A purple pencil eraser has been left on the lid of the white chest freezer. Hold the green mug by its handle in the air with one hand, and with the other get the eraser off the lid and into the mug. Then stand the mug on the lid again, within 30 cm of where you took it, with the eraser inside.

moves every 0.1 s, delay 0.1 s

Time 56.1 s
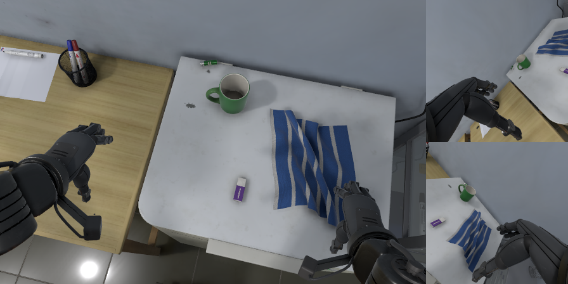C570 R550646268500600501523499597081t513490603i518589604m503590605r489590602e546547188 L451632288500600500478501403081t513510603i518411604m503411605r489410602e409544210

hold
R500502500 L500502500
R500507500e500507500 L500507500e500507500
R500514500e499515499 L500514500e500515499
R500521499e500521500 L500520500e500521500
R499525499e502523503 L500525500e500522502
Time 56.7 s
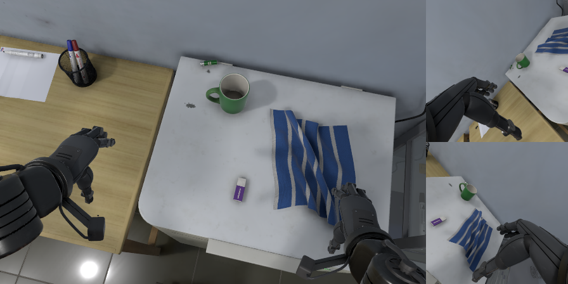C570 R550650269500600501523499597081t513490603i518589604m503590605r489590602e546550189 L451637288500600500478500403081t513510603i518411604m503411605r489410602e409547211

R500525500e502523503 L500525499e501522502
R500524500e501522502 L500524499e501521501
R500521500e501521501 L500521500e500521500
R500520499e500521500 L500520500e500521500
R500519500e499520499 L500519500e500521499
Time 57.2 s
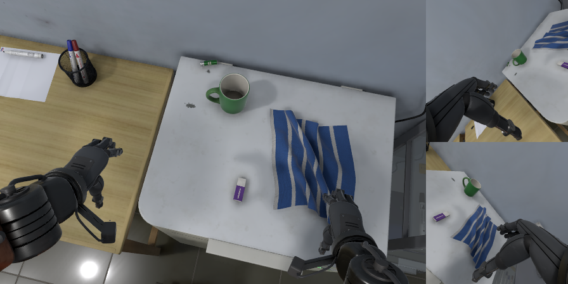C570 R550663268500600501523499597081t513490603i518589604m503590605r489590602e547562190 L451649288500600500478501403081t513510603i518411604m503411605r489410602e409558212

R500520500e500521499 L500520499e500521499
R500521500e501521500 L500521499e500521500
R500521499e500521500 L500521500e500521500
R500519499e499520499 L500519500e499521499
R500515500e498519497 L500515500e499520497
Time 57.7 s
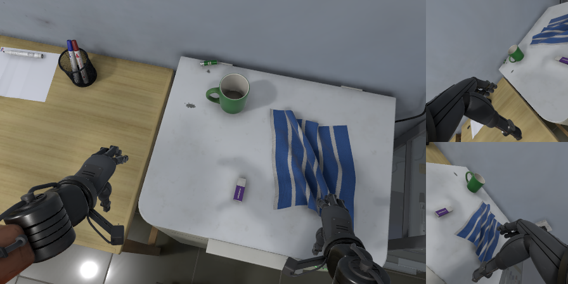C570 R550675268500600501523499597081t513490603i518589604m503590605r489590602e547573189 L451661288500600500478500403081t513510603i518411604m503411605r489410602e409570211

R500509500e498513496 L500509500e499515496
hold
hold
hold
hold
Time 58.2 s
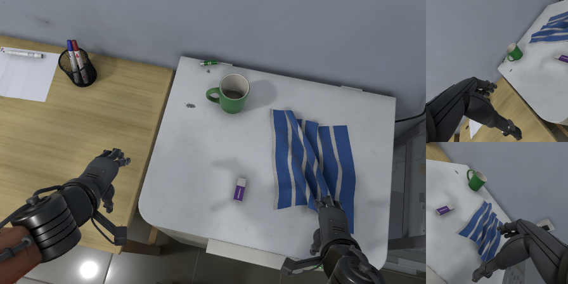C570 R550678268500600501523499597081t513490603i518589604m503590605r489590602e546579188 L451664288500600501478501403081t513510603i518411604m503411605r489410602e409576210

hold
Lt503499501i500498499
Lt526483502i501492496m500494499r500498499
Lt547457492i503479488m500485496r499490496
Lt547433476i504472481m500470488r498483493
Lt519423461i504475480m500471486r496473483
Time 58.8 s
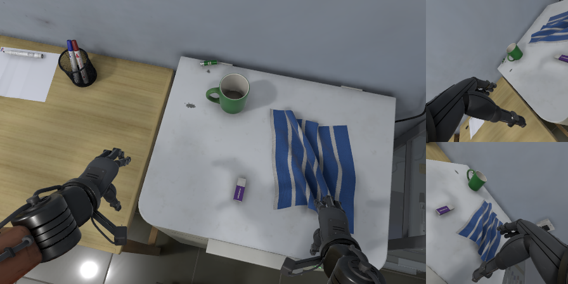C570 R550678268500600501523499597081t513490603i518589604m503590605r489590602e546579188 L451664288500600500478500403079t537496605i519405602m503405604r489407601e409576210

Lt493440466m500477485
Lt483465479i501494494
Lt488487492i500499498m500497496r499498498
Lt494495498i499511506m501507505r500503503
Lt499500501i498531510m501526513r501516510
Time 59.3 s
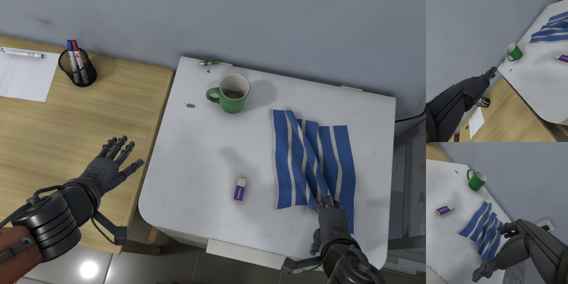C570 R550678268500600501523499597081t513490603i518589604m503590605r489590602e546579188 L451664288500600500478501403026t552417564i522382585m503373587r485381585e409576210

Lt502503502i498541506m501544510r503536511
Lt501503503i498537496m500544502r503544503
Lt502502501i499522493m500531494r502535495
Lt503502500
Lt502502500
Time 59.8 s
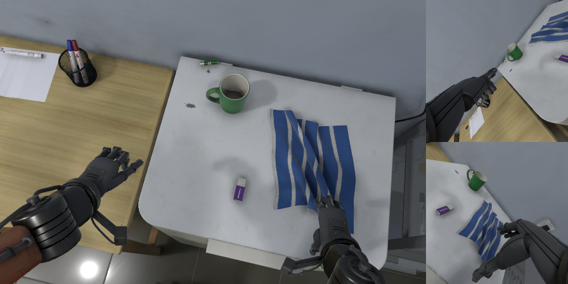C570 R550678268500600501523499597081t513490603i518589604m503590605r489590602e546579188 L451664288500600500478501403000t552418567i519430589m504424597r489427593e409576210

Lm500502499r500503498
hold
Ri498500500m500490501r500495501
Ri497500500m500463490r500472498
Ri496500500m501450470r501448478
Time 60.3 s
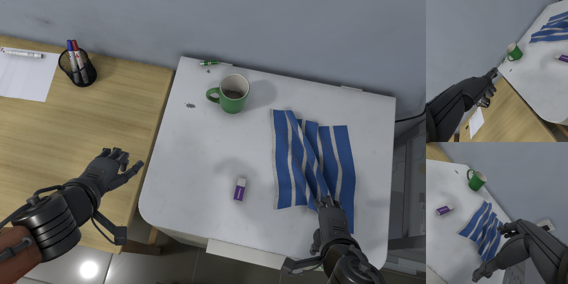C570 R550678268500600501523499597081t513490603i517589604m503588606r489589602e546579188 L451664288500600500478501403000t554420567i519432588m504429594r489434589e409576210

Ri497500500m502461461r502452460
Ri498500500m502481469r501472457
Rm501495486r501492475
Rm500498494
Rm500500496r500500496
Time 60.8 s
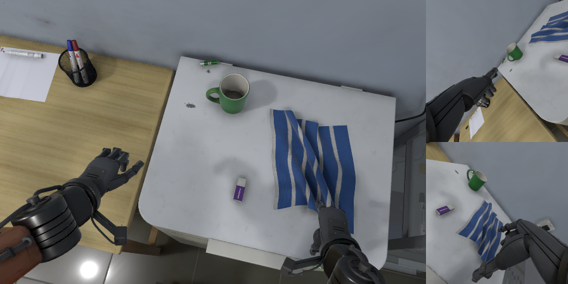C570 R550678268500600501523499597061t513489603i513589604m505537567r491534560e546579188 L451664288500600500478501403000t554420567i519432588m504429593r489434589e409576210

hold
hold
Le504498498
hold
L500499499e505498498
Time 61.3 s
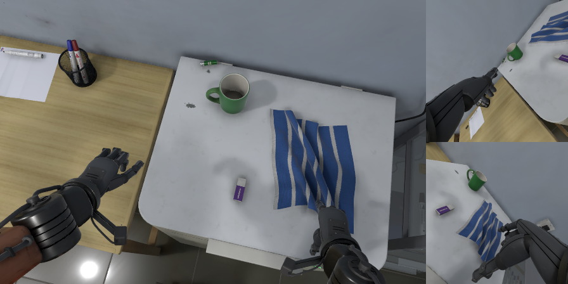C570 R550678268500600501523499597061t513489603i513589604m505537563r491534556e546579188 L451664288500600500478500403000t554420567i519432588m504429594r489434589e409576210

Le506498498
hold
Le506498499
hold
Le507498498
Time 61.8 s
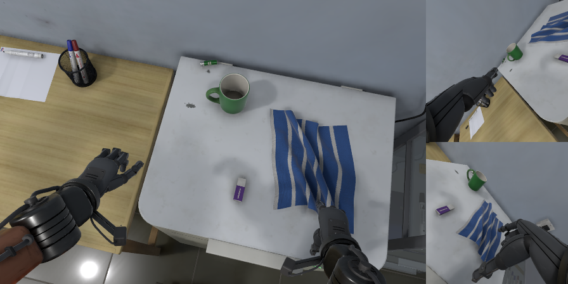C570 R550678268500600501523499597061t513489603i513589604m505537563r491534556e546579188 L451664288501600500478500403000t554420567i519432588m504429593r489434589e412575209

hold
Le508498497
L500500502501499500500
L503501506502497496500e513498502
L505505512502495491500e517499508
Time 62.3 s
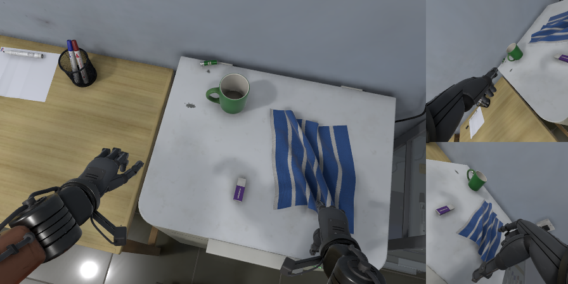C570 R550678268500600501523499597061t513489603i513589604m505537563r491534556e546579188 L452664288501600501478501402000t554420567i519432588m504429593r489434589e416574208

L510508520503492485500
L513511526504489480500
L515513529505487478500
L515514530505486477500
L516514531506486476500
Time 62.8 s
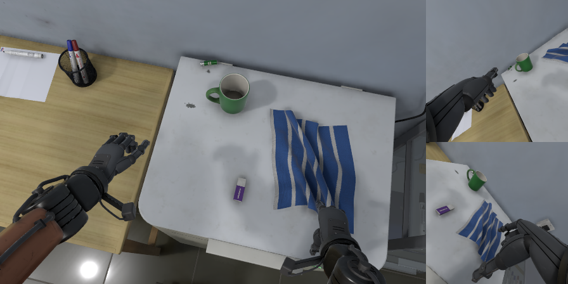C570 R550678268500600501523499597061t513489603i513589604m505537563r491534556e546579188 L458669299529595509496510401000t554420567i519432588m504429593r489434589e433575217

L516514530506487476500
L516515530506487476500
L517515530506486476500
L517516530506486476500e524531531
L517516529505486476500e522533529
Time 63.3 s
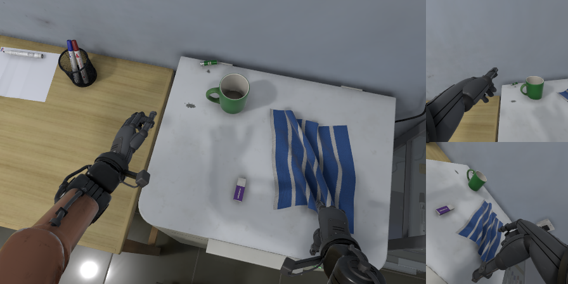C570 R550678268500600501523499597061t513489603i513589604m505537563r491534556e546579188 L468676316562573529527514405000t554420567i519432588m504429593r489434589e449587234

L518515529505487476500e519534528
L518515530506487476500e518535526
L518516530506486477500
L519517529505486476500
L519516529505486476500
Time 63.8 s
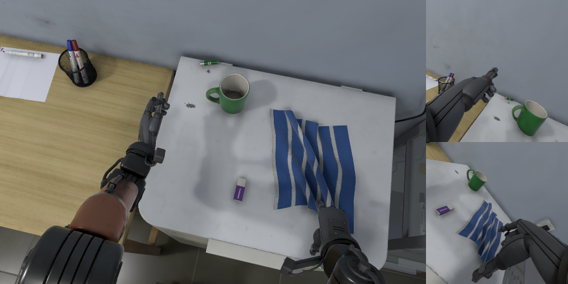C570 R550678268500600501523499597061t513489603i513589604m505537563r491534556e546579188 L478684333577537552554505416000t554420567i519432588m504429593r489434589e459606249

L519516530505486477500
L521519532505487477500
L522523533505488479500
L519526530503492487500
L515526525501496494500
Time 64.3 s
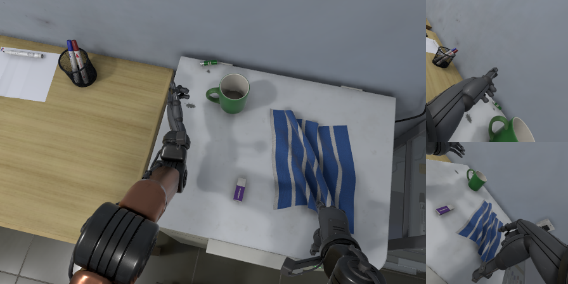C570 R550678268500600501523499597061t513489603i513589604m505537563r491534556e546579188 L489692351569499572571484431000t554420567i519432588m504429593r489434589e465630258

L511520519
L507513512
L504506505
hold
hold
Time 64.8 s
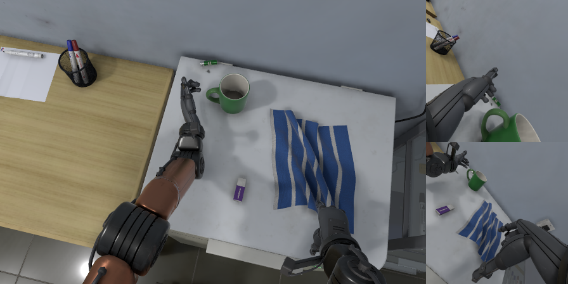C570 R550678268500600501523499597061t513489603i513589604m505537563r491534556e546579188 L494702360567495574572481434000t554420567i519432588m504429593r489434589e466646261

L500499500
hold
L501501501i500511494m500512493r501512493
L505505505
L510510509500501500500i500511494m500511493r501511493
L517513511i500502498m500503498r500502498
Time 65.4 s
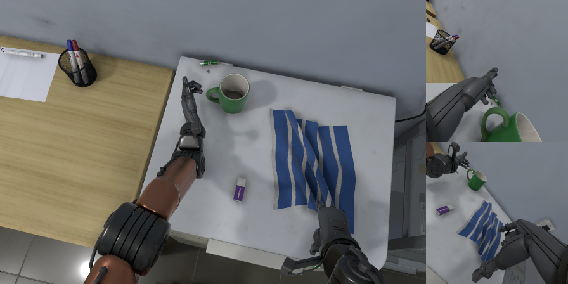C570 R550678268500600501523499597061t513489603i513589604m505537563r491534556e546579188 L495703361567495574572481434000t554420567i519440584m504438588r489443584e466648261

L520512511501501499500t499499500i500503498m500503498r500503498
L518507507t500500501i500501499r500501499
L514502502500500500500
L508499500t501500500
hold
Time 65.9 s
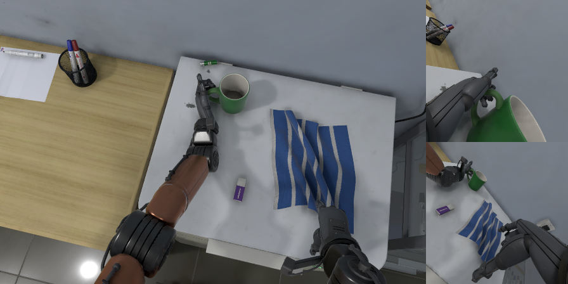C570 R550678268500600501523499597061t513489603i513589604m505537563r491534556e546579188 L504708366568494573571481433000t554420567i519445580m504444585r490447580e467663259

hold
R499500500t500501500i500499500 Li500502498m500502498r500502498
R497502501501497499500t500512501i500488501 Li500507492m500508491r500507491
R494504502501494498500t500513501i500489501 Li500507492r500507491
R491507503502490496500t500509502i500492502r500500499 L500500500i499506492m500506491r500506491
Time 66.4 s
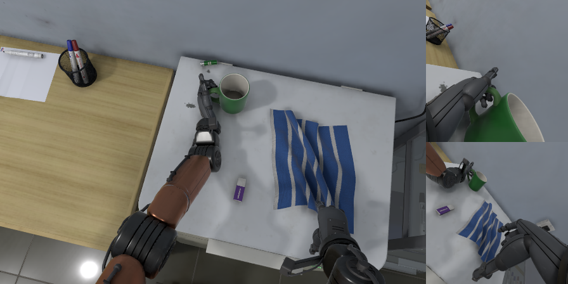C570 R550678269501600502521498598056t513492604i513585605m505537563r491534556e546579189 L505708366568494573571481433000t554420567i519447578m504446582r490450578e467663259

R488509505503487495500t500520500i500481500m500500498r500500498 Li499505491m500505490r500505491
R487510506504485494500t500504500i500495500m500500499r500500499 Li500505491m500505490r500505490
R486510507504484494500t500499499i500500499 Li500505491m500506490r500505490
R485510506504483494500t500496499i500505499m500500501r500500501 Li500504491m500505490r500505490
R485510506504483494500 Li500499500m500500501r500500501
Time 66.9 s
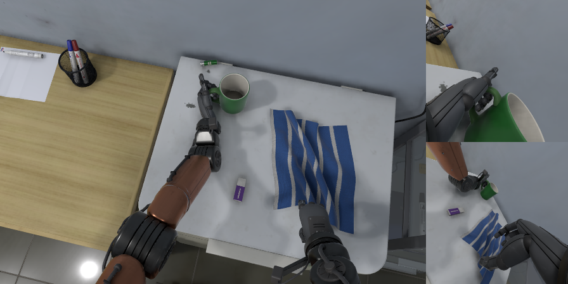C570 R544683272509599508497493600034t513508605i513571606m505537562r491534555e552583192 L505708366568494573571481433000t554420567i519457564m504456566r490459562e467663259

R485510506504484494500e518515509 Lt498499500i500500499m500500499r500500499
R485510507504484494500e519517509 Lt497499500i500500499m500500499r500500499
R486511507504483494500e518518509 Li500500498m500500498r500500498
R486511506504483494500e516518509 Lt497499500i500500498m500500497r500500498
R485511506504484494500e516518510 Lt496498499i500500498m500500498
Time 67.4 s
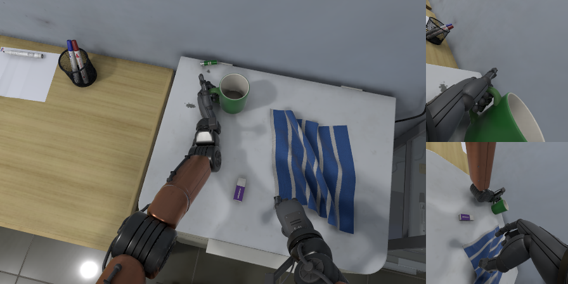C570 R536689276517597519466488593035t513506604i513572605m505537562r491534556e561591197 L505708366568494573571481433000t552419567i519458560m504458562r490461558e467663259

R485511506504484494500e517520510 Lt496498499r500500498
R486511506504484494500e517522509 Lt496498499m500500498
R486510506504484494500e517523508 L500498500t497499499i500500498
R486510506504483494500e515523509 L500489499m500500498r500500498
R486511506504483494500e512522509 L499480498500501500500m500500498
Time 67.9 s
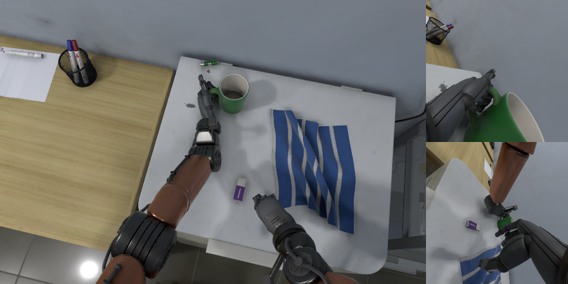C570 R529695280521593531438488578035t513506604i513572605m505537562r491534556e569602202 L505708366568494573571481433000t547416566i519458558m504458559r490461556e467663259

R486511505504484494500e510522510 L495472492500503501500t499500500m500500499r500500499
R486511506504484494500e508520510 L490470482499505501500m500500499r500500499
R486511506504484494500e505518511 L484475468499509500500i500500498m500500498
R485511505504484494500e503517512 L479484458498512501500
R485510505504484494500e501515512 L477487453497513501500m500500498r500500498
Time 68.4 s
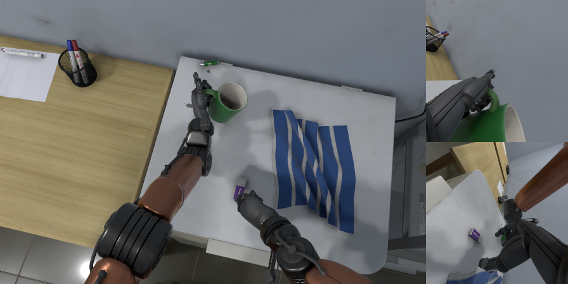C570 R522701284520588544416492554035t513506604i513572605m505537562r491534556e574613207 L501696358573496568566481428000t545416565i519459557m504458557r490460554e467640260

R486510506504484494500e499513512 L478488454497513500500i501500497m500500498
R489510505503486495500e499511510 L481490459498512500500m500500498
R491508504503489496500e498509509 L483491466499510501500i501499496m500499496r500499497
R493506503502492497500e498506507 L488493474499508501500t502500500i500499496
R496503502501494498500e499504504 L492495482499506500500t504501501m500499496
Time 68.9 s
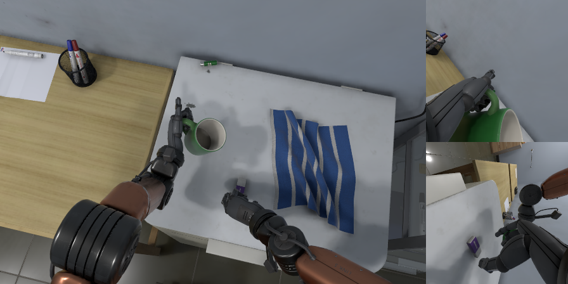C570 R515707287515583554405498530035t513506604i513572605m505537562r491534556e574620213 L491690335586499551550479416000t545416565i519460555m504458554r490459552e458620258

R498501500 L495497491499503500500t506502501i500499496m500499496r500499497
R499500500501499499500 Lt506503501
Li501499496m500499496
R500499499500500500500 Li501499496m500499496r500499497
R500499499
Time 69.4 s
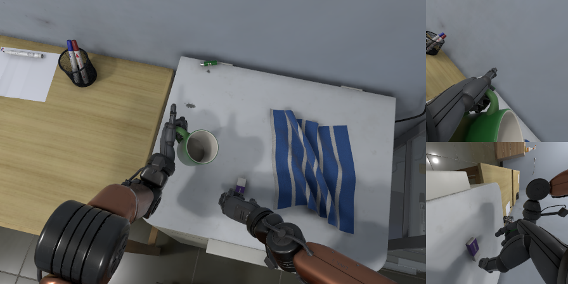C570 R514708288514582556403500524035t513506604i513572605m505537562r491534556e574621215 L489689330589500546545478414000t553419566i519461553m504459551r490460551e456617257

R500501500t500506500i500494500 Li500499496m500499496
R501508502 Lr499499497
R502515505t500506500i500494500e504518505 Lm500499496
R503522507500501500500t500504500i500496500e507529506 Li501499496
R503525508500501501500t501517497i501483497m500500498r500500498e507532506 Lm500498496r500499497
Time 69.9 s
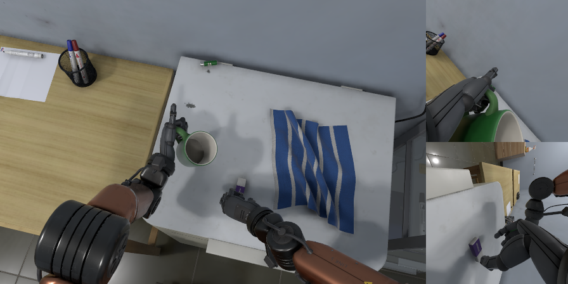C570 R514711289514582556403500524028t513512604i513567605m505537562r491534556e574625216 L488689330589500546545478414000t554420567i518462551m504461547r489461549e456617257

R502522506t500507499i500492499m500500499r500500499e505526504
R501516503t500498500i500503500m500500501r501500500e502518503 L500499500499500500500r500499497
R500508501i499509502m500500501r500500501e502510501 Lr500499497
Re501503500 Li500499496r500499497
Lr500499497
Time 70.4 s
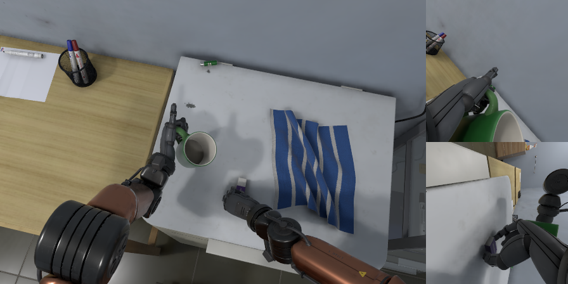C570 R515721292514582555403499525020t513517604i513562605m505537562r492534555e577636218 L489689330589500546545478414000t554420566i519463551m504462545r489461548e456617257

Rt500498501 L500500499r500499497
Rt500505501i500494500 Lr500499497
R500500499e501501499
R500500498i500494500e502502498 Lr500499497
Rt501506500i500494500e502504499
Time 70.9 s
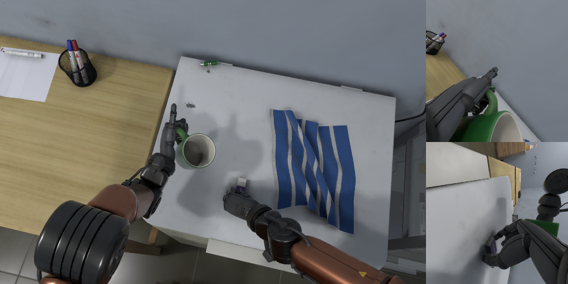C570 R515721292514582556403500525019t512517605i512561606m505537562r491534555e577636218 L489689330589500546545478414000t554420566i518463550m504462545r490462546e456617257

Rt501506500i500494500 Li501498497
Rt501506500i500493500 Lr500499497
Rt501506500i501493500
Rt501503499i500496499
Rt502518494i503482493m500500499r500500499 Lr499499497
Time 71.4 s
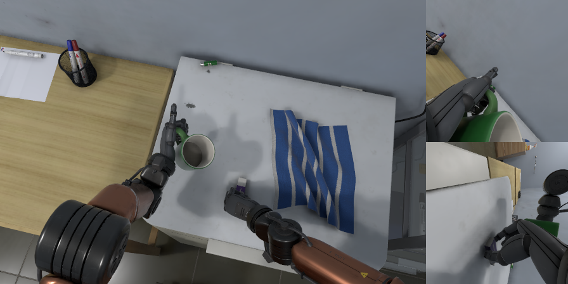C570 R515721291514582556403499525010t512523605i512555606m505537562r491534555e577637217 L489689330589500546545478414000t554420566i518464550m504462545r490463544e456617257

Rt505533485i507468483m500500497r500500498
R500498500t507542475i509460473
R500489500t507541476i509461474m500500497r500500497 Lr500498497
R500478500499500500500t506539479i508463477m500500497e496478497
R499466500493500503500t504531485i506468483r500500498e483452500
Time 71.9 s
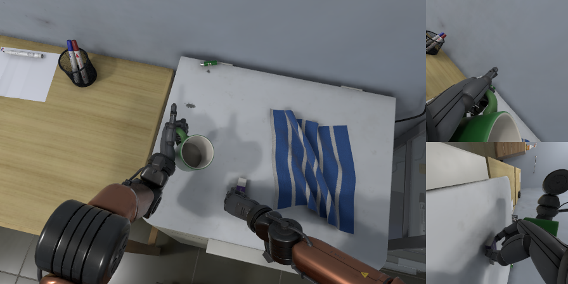C570 R515719291514582555403499525007t512526604i513553605m505537559r491534553e577635217 L489689330589500546545478414000t555420566i518464550m504462545r490463543e456617257

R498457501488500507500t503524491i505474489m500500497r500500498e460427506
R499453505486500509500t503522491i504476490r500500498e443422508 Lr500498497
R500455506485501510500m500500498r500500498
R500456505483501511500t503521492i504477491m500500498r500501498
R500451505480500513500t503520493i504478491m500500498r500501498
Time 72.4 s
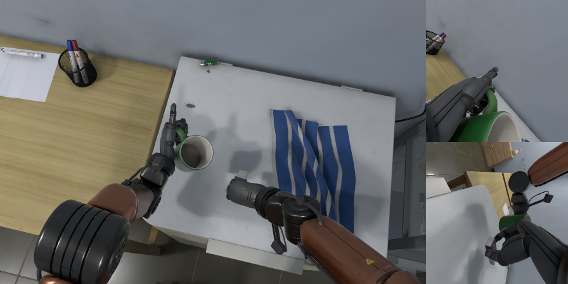C570 R514698292503592538404492526008t512525604i513553606m505537556r491534550e557604219 L488689330589500547545478414000t555420566i518464549m504462544r490464542e456617257

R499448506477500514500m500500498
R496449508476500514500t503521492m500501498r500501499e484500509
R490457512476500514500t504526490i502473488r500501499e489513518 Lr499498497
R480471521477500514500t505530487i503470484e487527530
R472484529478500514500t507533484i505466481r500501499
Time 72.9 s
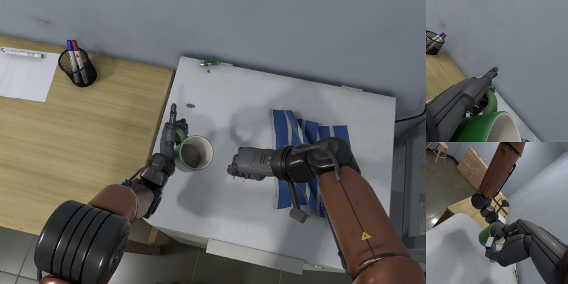C570 R511672296479598499407480532008t511525604i515553606m505538553r491535548e544599223 L489689330589500547545478414000t555420566i518464549m504462544r490464542e456617257

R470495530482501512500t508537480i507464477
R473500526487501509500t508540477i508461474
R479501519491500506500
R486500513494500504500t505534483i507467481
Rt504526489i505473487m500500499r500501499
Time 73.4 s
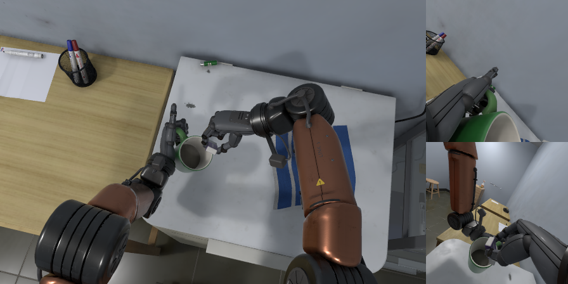C570 R497668308461587471412474539007t512525604i513553605m506538552r491536547e534621241 L489689330589500547545478414000t555420566i518464549m504462544r490464541e456617257

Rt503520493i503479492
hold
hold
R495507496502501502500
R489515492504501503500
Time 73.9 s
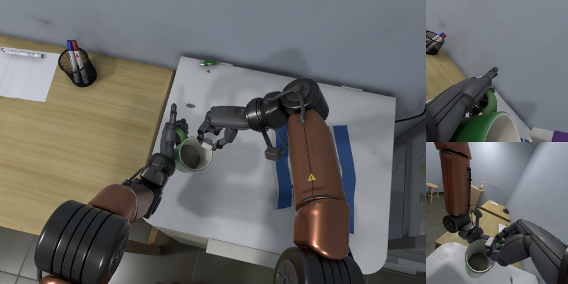C570 R495668310460586469412473540009t513524604i513553606m506538551r491537546e533625243 L489689330589500546545478414000t555420566i518464549m504462544r490464541e456617257

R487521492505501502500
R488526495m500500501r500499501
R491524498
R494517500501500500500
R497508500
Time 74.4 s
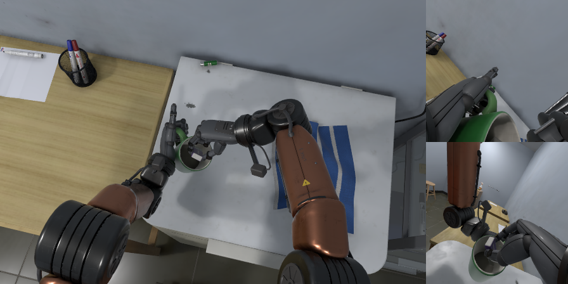C570 R490680308457586474414468540009t513524604i513553606m506538552r491536547e534623242 L489689330589500546545478414000t555420566i518464549m504462544r490464541e456617257

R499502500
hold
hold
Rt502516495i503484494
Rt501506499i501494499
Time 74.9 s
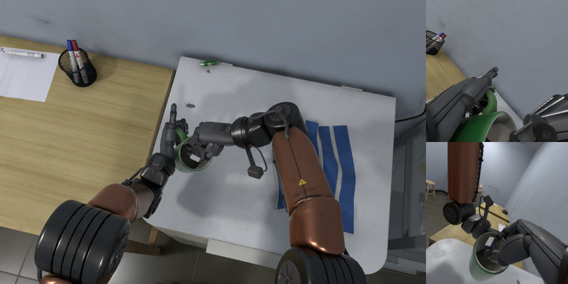C570 R489682308457587475414468539009t513524604i513553606m506538552r491536547e533624242 L489689330589500546545478414000t555420566i518464549m504462544r490464541e456617257

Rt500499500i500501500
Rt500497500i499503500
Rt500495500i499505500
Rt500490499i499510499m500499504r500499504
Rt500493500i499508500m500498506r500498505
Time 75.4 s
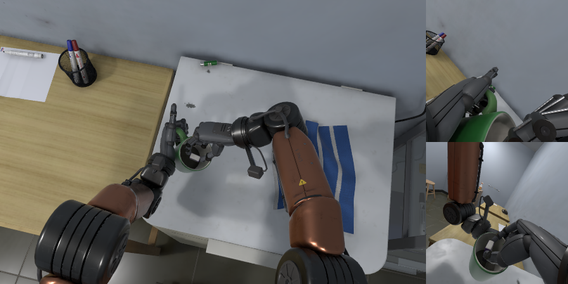C570 R489682308457587475414468539015t512520605i513557606m506538552r491536547e533624242 L489689330589500546545478414000t555420566i518464549m504462544r490464541e456617257

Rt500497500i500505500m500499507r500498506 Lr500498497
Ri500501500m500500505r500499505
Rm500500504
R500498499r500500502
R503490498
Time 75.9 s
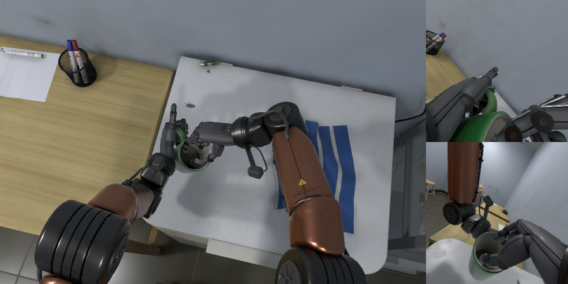C570 R489682308457587475414468539022t512515605i512563606m506536561r491534554e533624242 L489689330589500546545478414000t555420566i518464549m504462544r490464541e456617257

R507480496m500500501
R514474485e514476486
R519473473 L500500499
R523479462 L500506499499500498500
R524488455 L500515498498500496500
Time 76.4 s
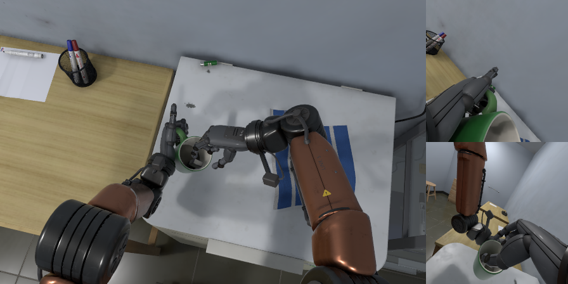C570 R495671300457587475414468539022t512515605i512563606m506536562r491534555e538614236 L489690330589500546545478414000t555420566i518464549m504462544r490464541e456617257

R522493457 L499524498497500493500
R519494463 L500528498497500491500e500529511
R514496472 L499527498497500492500
R509497481 L500522498498500495500
R504498490 L500516499498500497500
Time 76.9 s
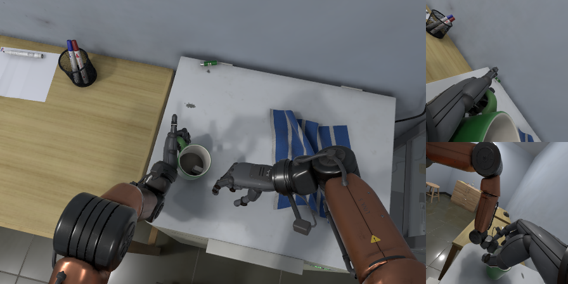C570 R506668281457587475414468540022t512515605i512563606m506536562r491534555e547599221 L489703329588490546542469415000t555420566i518464549m504462544r490464541e456630262

L499511500
L500506499
hold
R500500500 L501500499500500501500
hold
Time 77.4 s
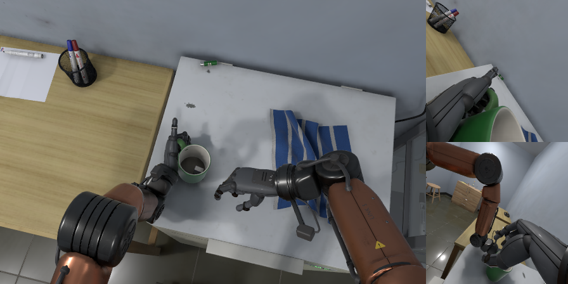C570 R506668279457587475414468539022t512515605i512563606m506536562r491534555e547597220 L488707329588489547541467415000t555420566i519463548m504462544r490464540e455634264

L500501500501500500500i501499497m500498497r499498498
Li500500507m500502507r500503508
Li500493527m500497529r500499528
Li500475539m500475547r500480545
Li501466533m500466541r499471540
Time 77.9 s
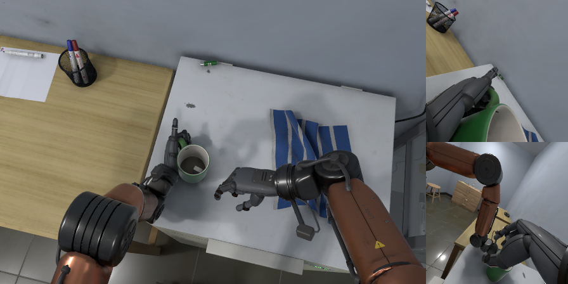C570 R506668279457587475414468539022t512515605i512563606m506536562r491534555e547597220 L488707329588489546541467415000t554420567i518463563m504465560r490468555e455635264

Li501473517r499472523
Li501487504m500484506
Lm500493501r499491502
L498498500i500499500
L492496502
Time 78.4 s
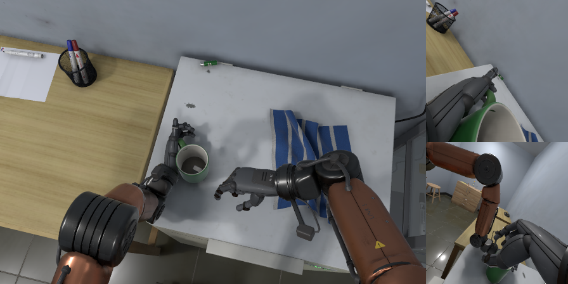C570 R506668279457587475414468539022t512515605i512563606m506536562r491534555e547597220 L488707329588489546541468415000t554420567i520433588m504431593r489436588e455635264

L484493504
L475488502e489488500
L469483497
L467477488
L467473480
